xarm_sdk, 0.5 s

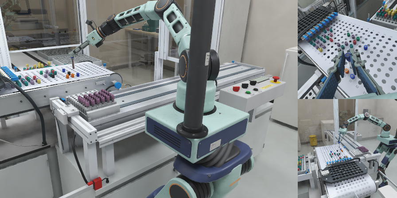R 816 94 193, 54 61 -58, 76 -65 1, 14. Base. Camera -480 624 472, 72 -59 -37, -63 -78 2
arm.set_servo_cartesian([816.1, 94.4, 193.3, 178.5, -54.6, 50.6])
arm.set_gripper_position(88)
base.move(0.0, 0.0, 0.0)

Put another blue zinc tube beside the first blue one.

arm.set_servo_cartesian([795.1, 50.5, 163.9, 178.8, -54.6, 56.1])
arm.set_gripper_position(60)
base.move(0.0, -0.1, 0.0)
